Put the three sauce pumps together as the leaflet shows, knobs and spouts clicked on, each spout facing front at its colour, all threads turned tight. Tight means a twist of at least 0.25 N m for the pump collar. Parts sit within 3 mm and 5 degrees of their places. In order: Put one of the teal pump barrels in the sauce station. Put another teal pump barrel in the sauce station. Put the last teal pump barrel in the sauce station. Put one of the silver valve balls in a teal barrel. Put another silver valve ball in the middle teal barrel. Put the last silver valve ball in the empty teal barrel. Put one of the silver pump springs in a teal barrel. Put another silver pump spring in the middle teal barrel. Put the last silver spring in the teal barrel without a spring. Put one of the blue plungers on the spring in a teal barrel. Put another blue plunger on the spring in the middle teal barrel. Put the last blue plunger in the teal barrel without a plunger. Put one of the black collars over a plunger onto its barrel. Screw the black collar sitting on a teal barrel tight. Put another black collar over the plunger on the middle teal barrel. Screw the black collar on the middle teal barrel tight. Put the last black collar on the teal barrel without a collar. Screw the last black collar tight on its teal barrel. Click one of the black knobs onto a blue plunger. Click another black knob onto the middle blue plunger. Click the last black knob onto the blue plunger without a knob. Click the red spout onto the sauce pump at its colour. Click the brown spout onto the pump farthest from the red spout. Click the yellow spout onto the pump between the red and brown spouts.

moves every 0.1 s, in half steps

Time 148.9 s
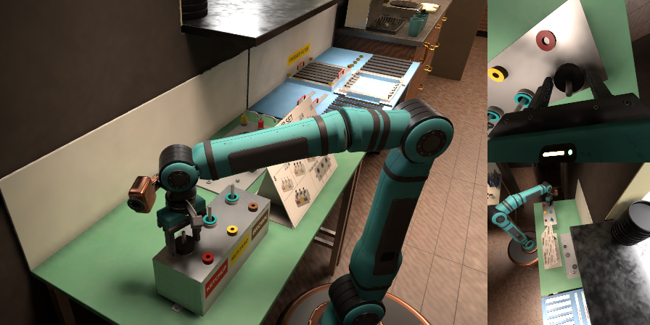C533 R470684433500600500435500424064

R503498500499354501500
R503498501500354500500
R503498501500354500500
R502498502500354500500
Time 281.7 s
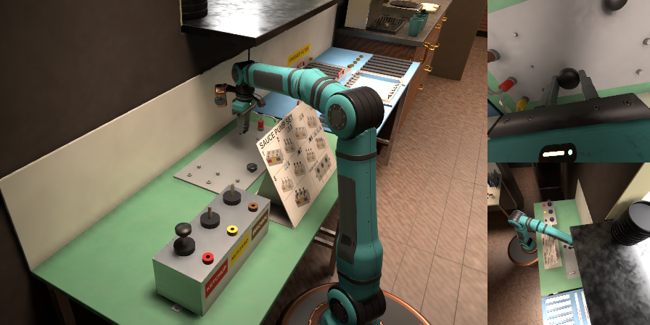C533 R507691600500600501451500413038

R479448358
R480450358
R478452357
R478454357
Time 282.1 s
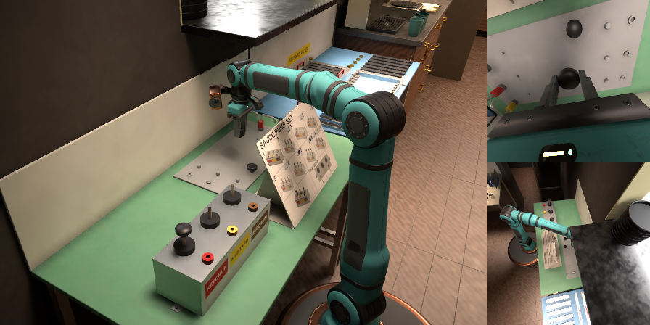C533 R503684578500600501451501413038

R478456357
R480458356
R480460356
R479460354
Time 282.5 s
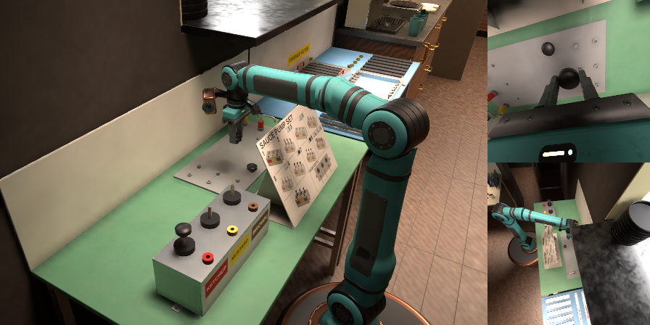C533 R500677555500600501451501413038

R477462355
R477462355
R477464355
R479464354
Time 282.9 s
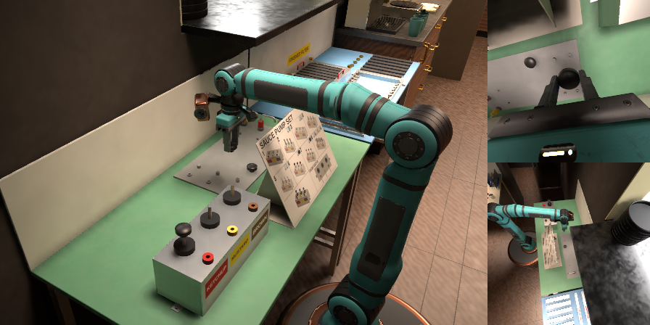C533 R496672532500600501451501413038

R478466354
R479468354
R478470355
R479470354
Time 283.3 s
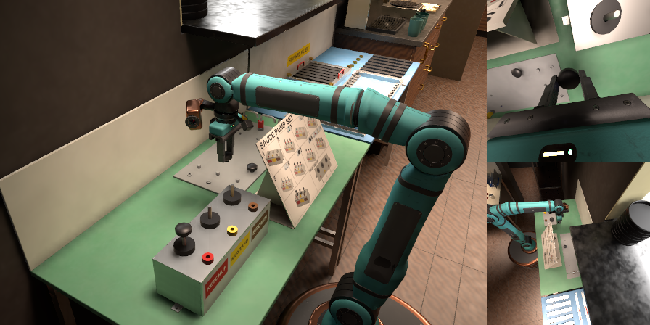C533 R492667508500600501451501413038

R477472353
R477474353
R477478353
R477482353
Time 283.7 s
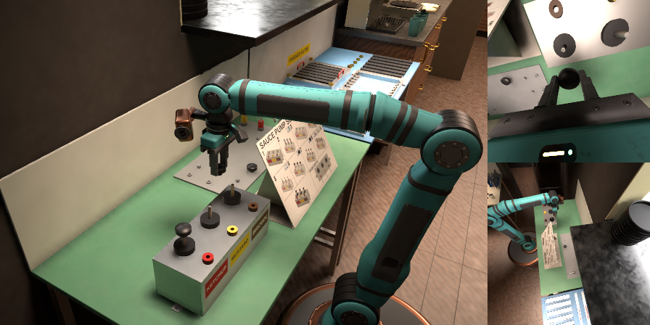C533 R488663485500600501451501413038

R479486357
R480490363
R484500381
R484510404
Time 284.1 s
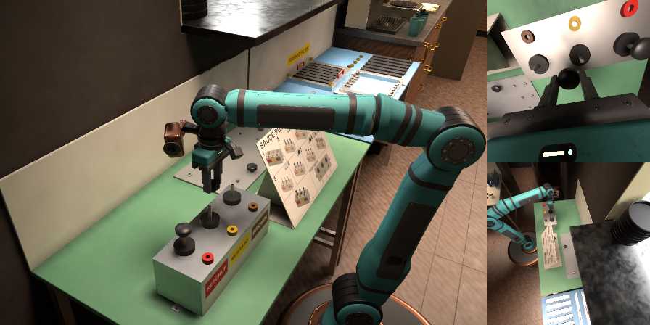C533 R485662464500600501451501413038

R490518435
R495520462
R499514482
hold
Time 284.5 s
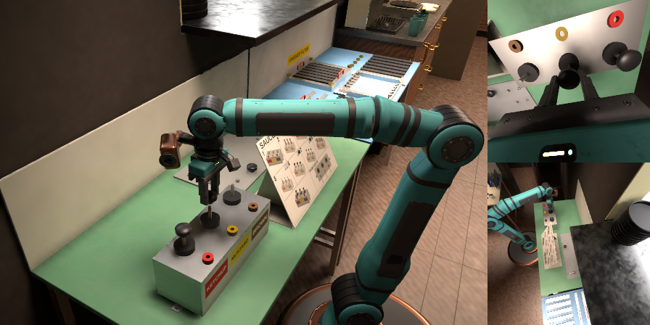C533 R484665458500600500451500413038

hold
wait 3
R501500502
hold
hold
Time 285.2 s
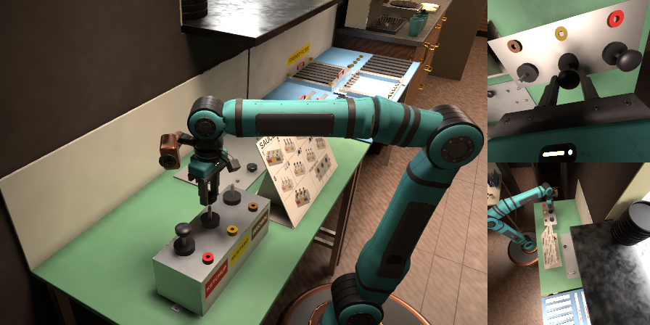C533 R484666458500600500451500413038

R503498501
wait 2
R502506499
R502514499
R502520499
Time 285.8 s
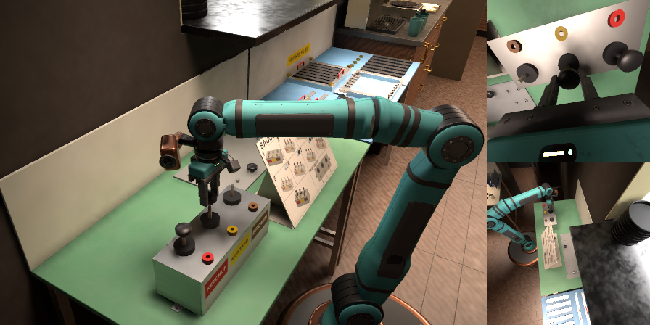C533 R484667458500600500451500413038

R502524499
R504524500
R504524500
R503522501
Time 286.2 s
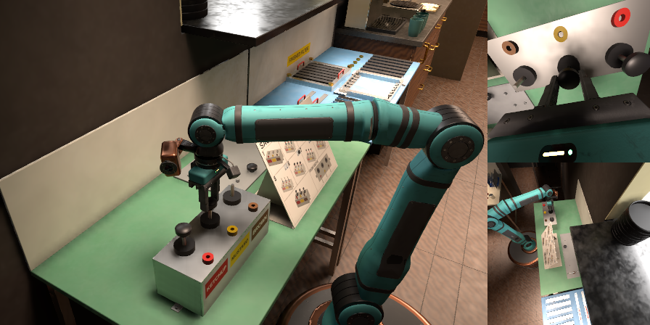C533 R484671458500600500451500413038

R502518499
R502520499
R502516499
R502506499
R502492499
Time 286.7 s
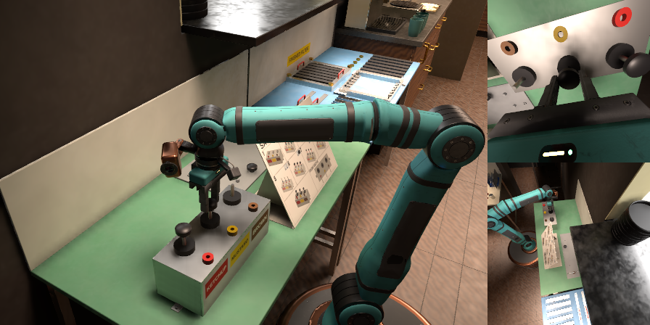C533 R484671458499600500451500413038

R502476499
R502458499
R503450501
R503454501
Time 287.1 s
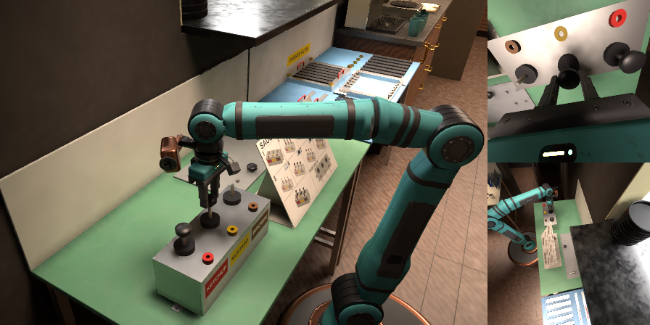C533 R484668458500600500451500413038

R502466499
R502474499
hold
hold
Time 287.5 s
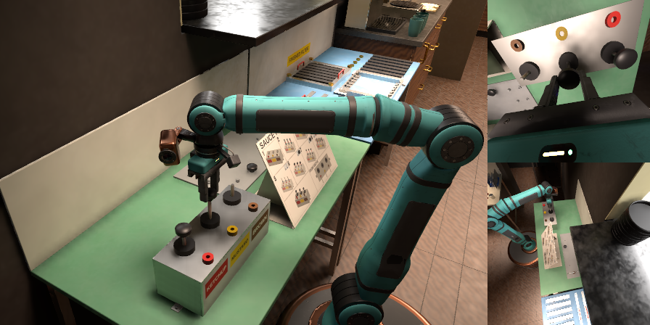C533 R484663458500600500451500413038

hold
R503504501
R503518501
R503534501
R502542499
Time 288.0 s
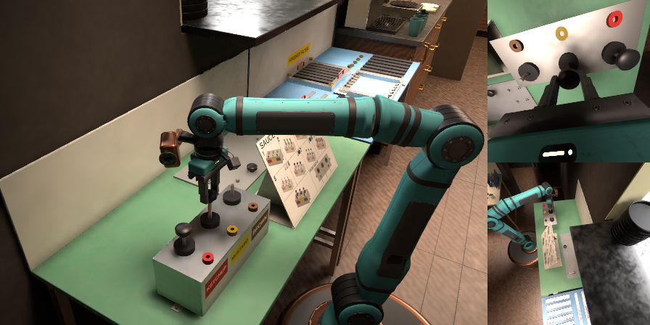C533 R484665458500600500451500413038

R502538499
R502528499500500500516
hold
hold
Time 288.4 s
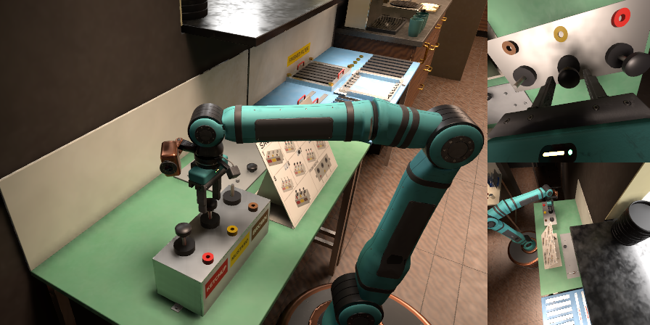C533 R484671458500600500451500413054

hold
R502496499
R502482499
R503464501
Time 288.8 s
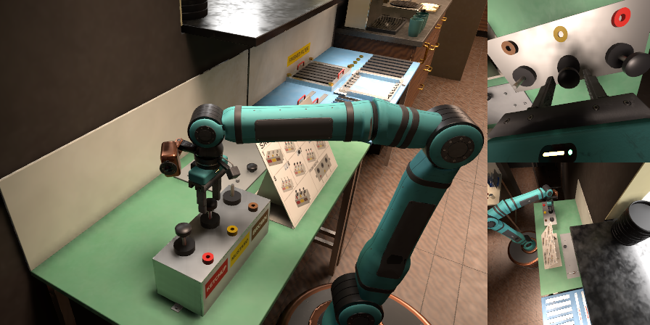C533 R484670458500600500451500413054

R504448507
R507442517499500498500
R515450538498500497500
R521464564496500493500
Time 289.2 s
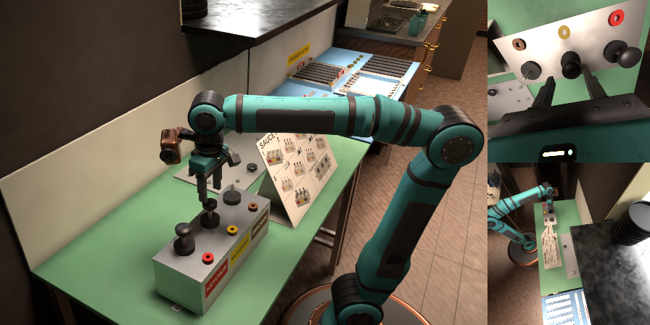C533 R485662460501600499451500413054

R531484594494500490500
R537498616493500487504
R543514630492500485500
R544524637494500486500
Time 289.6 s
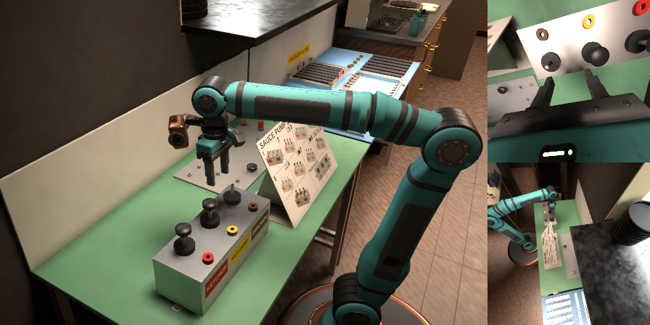C533 R489661474506600496451499413058

R545532636493500485500
R543536635493500484500
R543540636494500484500
R543544634495500485500
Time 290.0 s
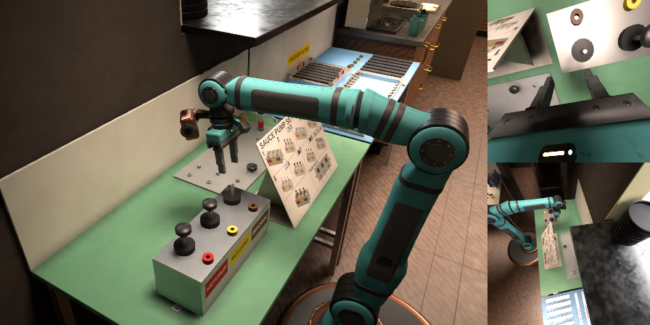C533 R496667499514598490450499413058

R543546634494500484500
R543548634495500485500
R542550632494498485500
R542554631494498485500
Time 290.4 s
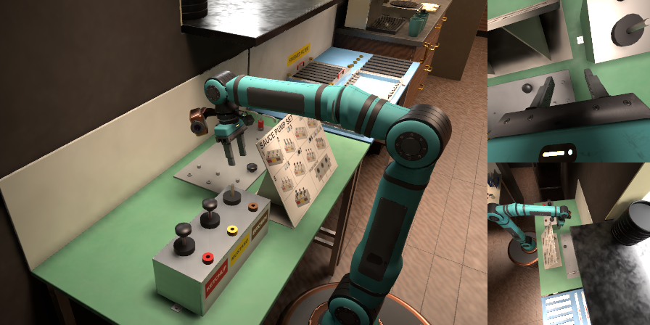C533 R503674520522597486450499413058

R542556632493498485500
R541558630495500486500
R539562628494500486500
R539564625494500486500
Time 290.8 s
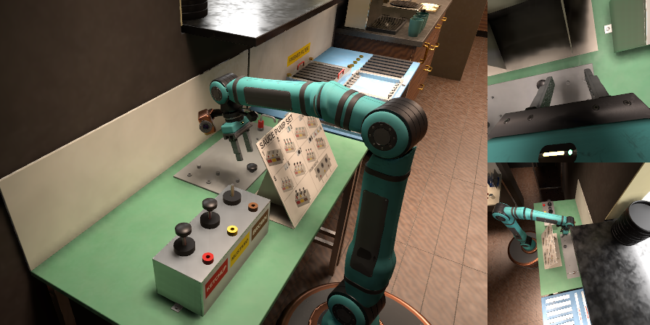C533 R509684541529594482450499413058

R538568618493500486500
R534570608495498486500
R529568588497498488500
R522564568
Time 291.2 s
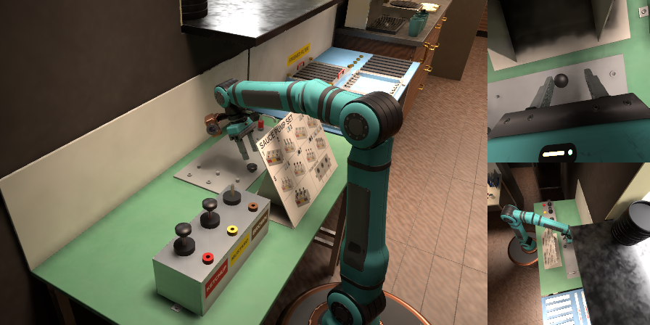C533 R515695559536591478450499413058

R513550543499500494500
R509538521
R503520508
hold
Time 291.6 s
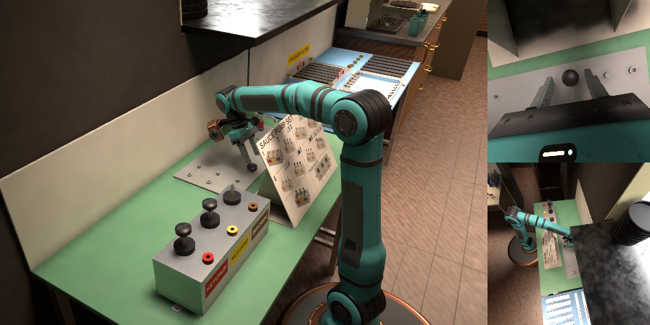C533 R516702565538590478450500413058

R500502500
hold
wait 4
R499496496
hold
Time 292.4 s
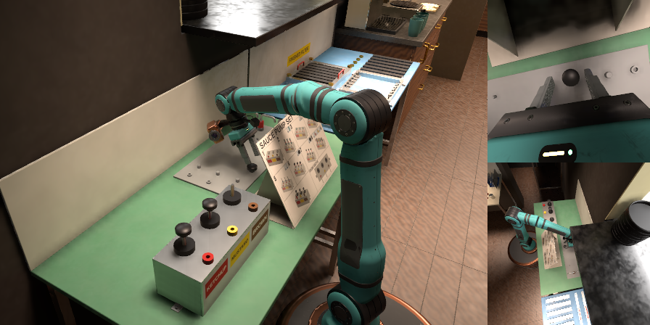C533 R516703565538590478450500413058

hold
hold
R502512498
R502528498
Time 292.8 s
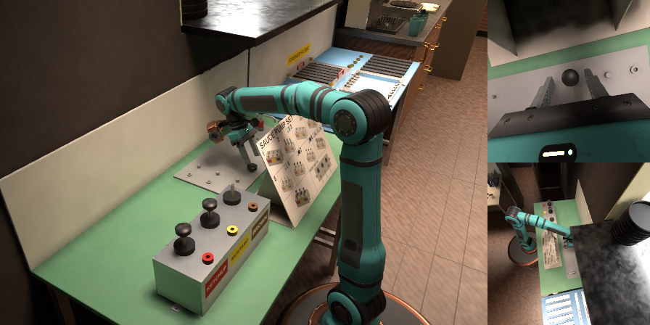C533 R516703565538590478450500413058

R502542498
R500548496
R499540496
R500528498
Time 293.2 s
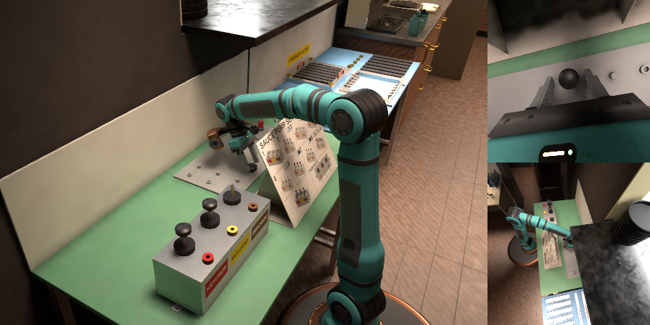C533 R516711565538590478450500413058

R502514498
R502506498
hold
R500498498500500500460
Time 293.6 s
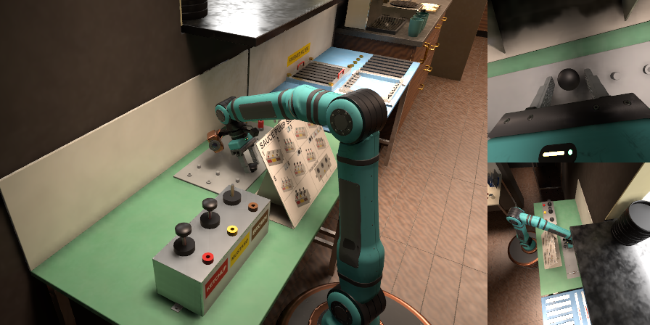C533 R516712565538590478450500413058

R500498498500500500460
R500498498500500500460
R502498498500500500461
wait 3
R500498498
hold
hold
R500482498
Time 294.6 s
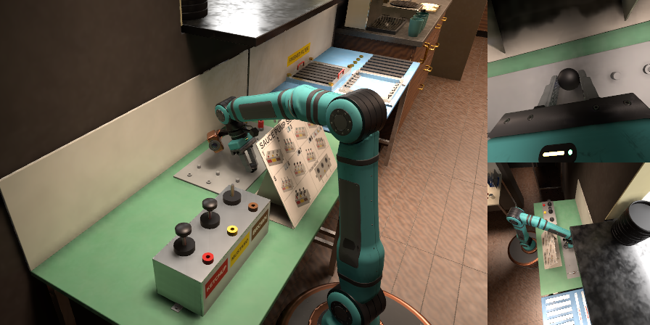C533 R516712565538590478450500413038

R499466496
R496442486502502502500
R490426473502504502500
R481414450502510502500
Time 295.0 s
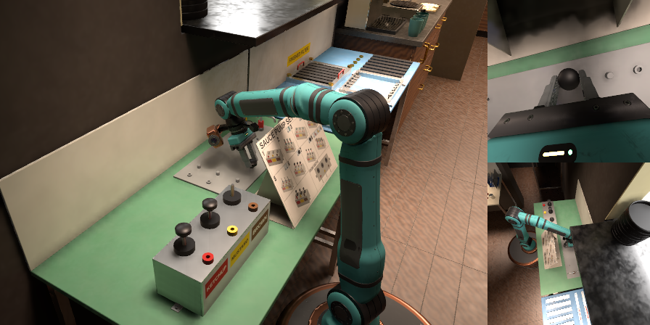C533 R516707564538590478450500414038

R472410427500516502500
R466412408500520502500
R462414397500522502500
R460420389500522502500
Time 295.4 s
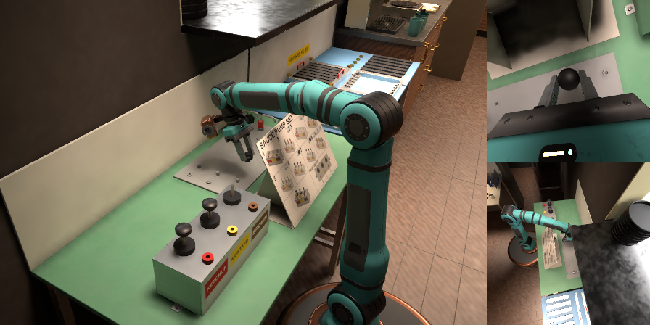C533 R511693553535591476443500418038

R460424384500522502500
R460428380500520502500
R464432377501518502500
R467436376501516504500
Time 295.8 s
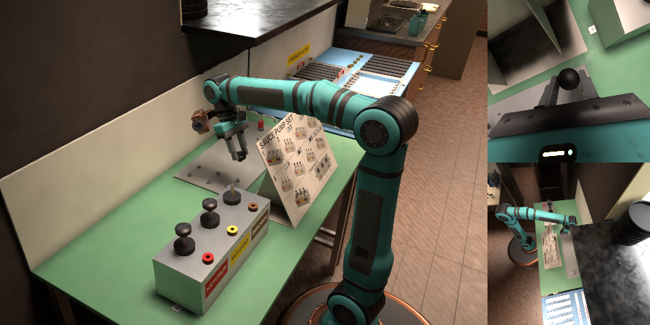C533 R504681535531591473434501425038

R470438375501516502500
R474440374499514503500
R479442372498510501500
R486444369496508499500
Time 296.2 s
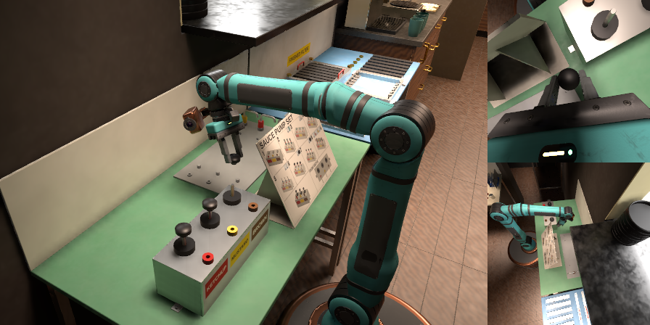C533 R499670512528592471428500431038

R492448368495508498500
R497458374
R502468386495506498500
R507484405497506497500
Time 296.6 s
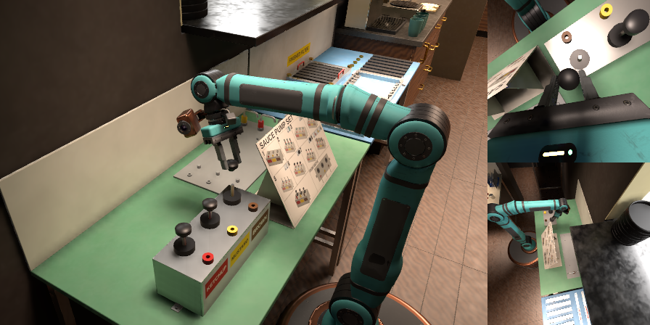C533 R498663492528591469425500433038

R507500427497506497500
R506512451
R504516471497502499500
hold
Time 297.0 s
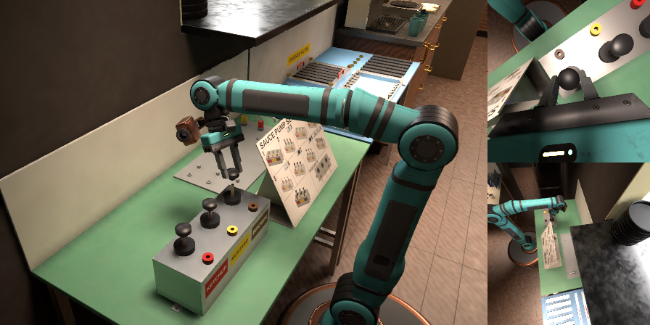C533 R499664482528590467424500435038

R502506495
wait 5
R503498501
hold
hold
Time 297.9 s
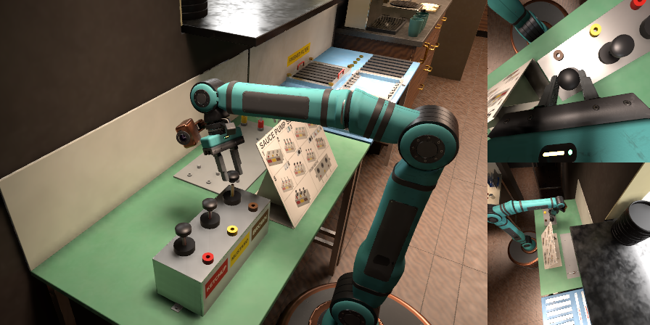C533 R499665482528590467424500435038

hold
R503506501
R504514500
R504522500
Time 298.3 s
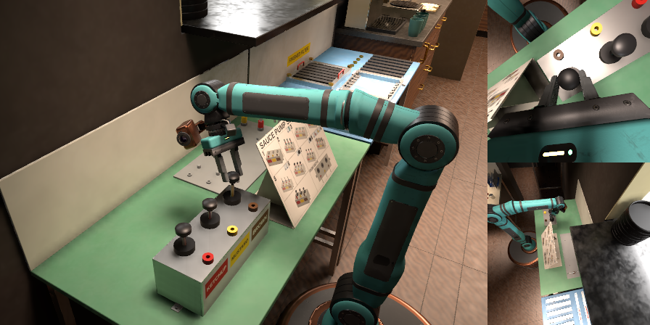C533 R499666482529590467424500435038

R502524499
R502526499
R502526499
R502524499
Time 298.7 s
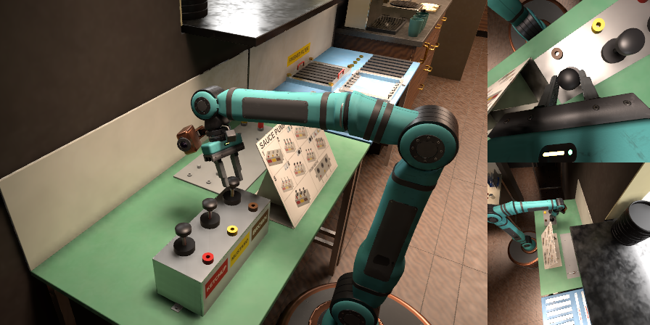C533 R499670482529590466424500435038

R502520499
hold
hold
R502506499
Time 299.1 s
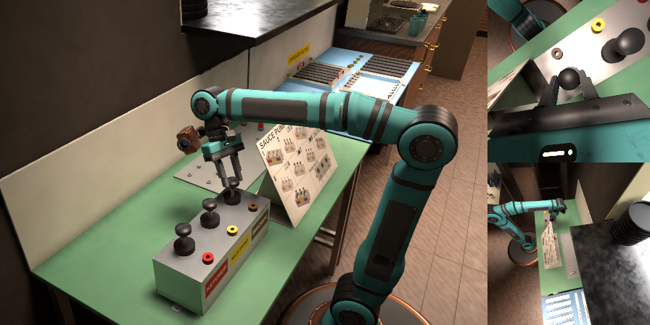C533 R499670482529589466424500435038

R502494499
R504476498
R504460498
R504450498
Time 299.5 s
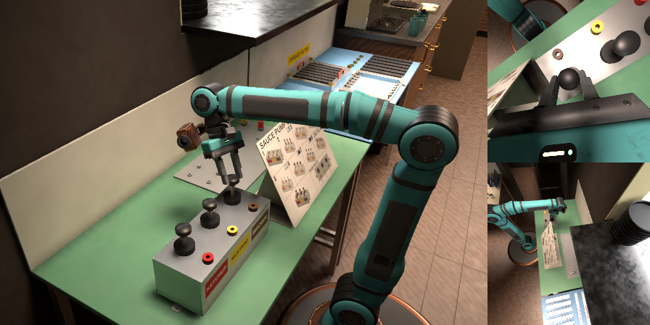C533 R499667482528590467424500435038

R502454499
R502466499
R502476499
R502486499
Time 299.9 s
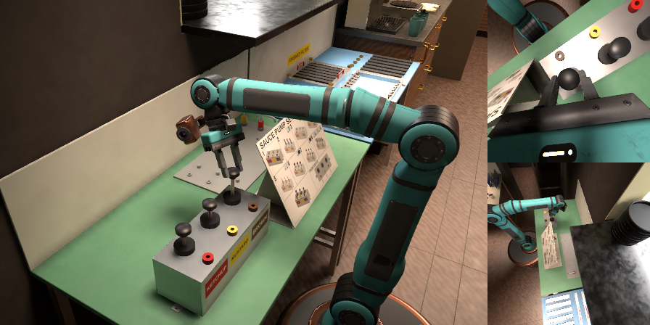C533 R499662482528590467424500435038

hold
hold
R503506501
R503520501
R502536499
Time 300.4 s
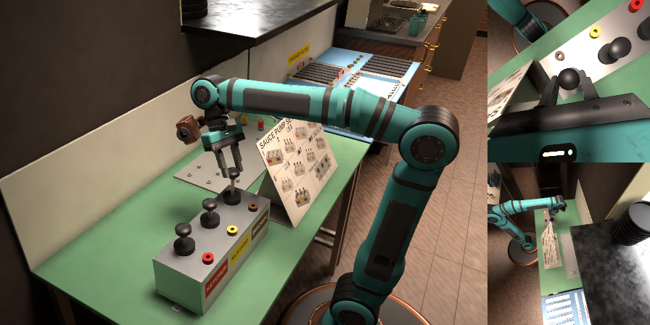C533 R499663482528590467424500435038

R502542499
R502536499
R502526499500500500515
R502516499
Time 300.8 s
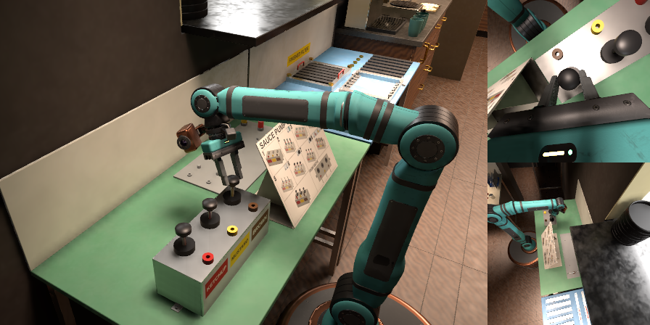C533 R499669482529590466424500435049

hold
hold
R501496502
R498482505
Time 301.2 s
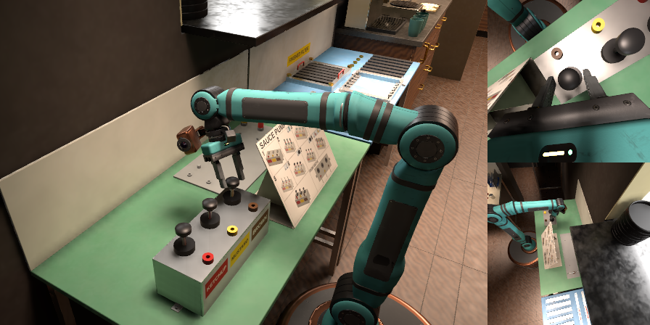C533 R499670482529590466424500435053

R492468511
R490452516
R490446521501500502500
R496450536502498504500
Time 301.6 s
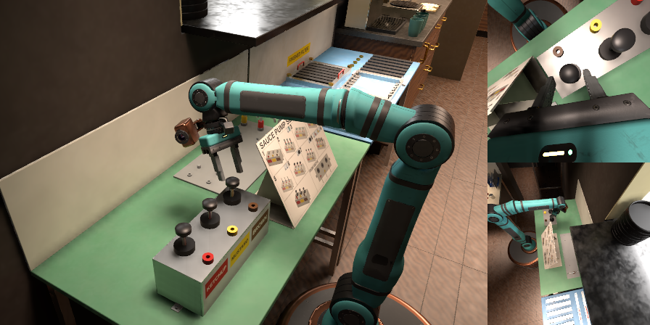C533 R497664485528590467424500435053

R500462554504498504500
R503482586507496505500
R507500613508496507500
R511514634510494506500
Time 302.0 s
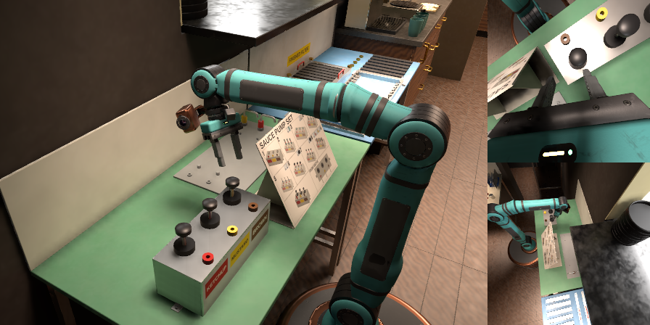C533 R497660496526592470425500434053

R516524642510492508491
R522530645510492509500
R525534645510490509500
R526536644512490508500
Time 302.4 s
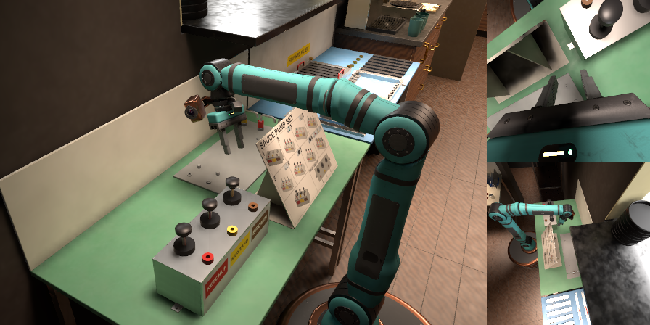C533 R500665519523594475427499431044

R528536645512490509500
R528536644511490507500
R530536643510490508500
R531536643510490508500
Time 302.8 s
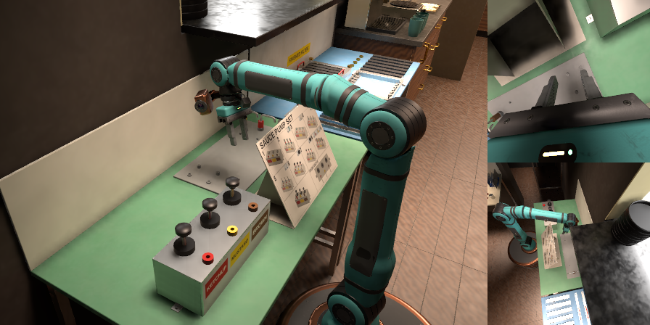C533 R504671543519596480431499428044

R532534643510490508500
R532532645509490509500
R532532645509490507500
R533530644509490507500
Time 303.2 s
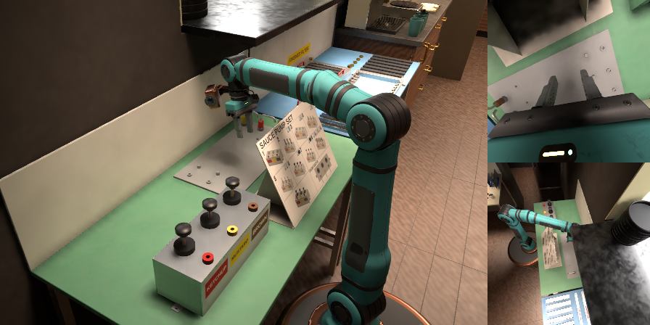C533 R508676563516598485434499424044

R533528643510488508500
R533524643510490508500
R532522643509490509500
R533520644509490509500
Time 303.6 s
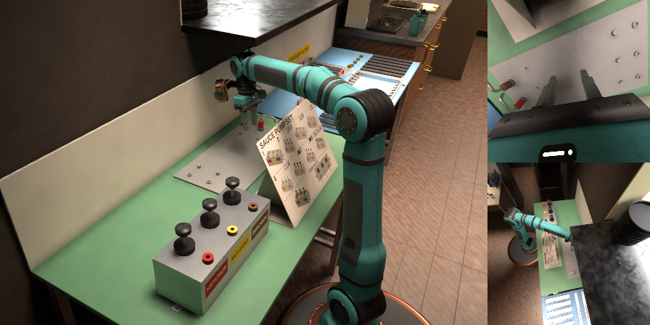C533 R513680586512599490439499421044

R532518644509490508500
R534516645508490508500
R533514644507490509500
R533516644508490508500
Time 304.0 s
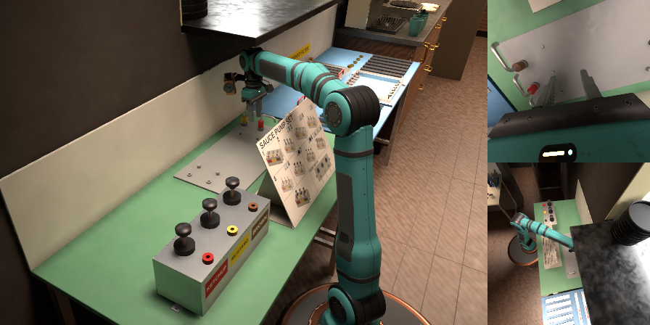C533 R519684613507600494444499417044

R532516642507490508500
R531518639507490507500
R530520631507492508500
R527524611507494507500
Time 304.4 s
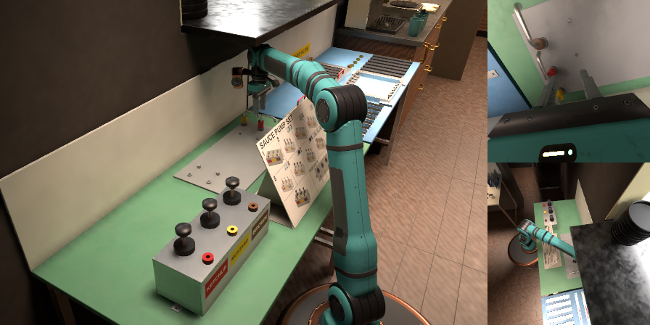C533 R524687636503600497448499414044

R521526587505494506500
R514526556
R507522531
R503516512
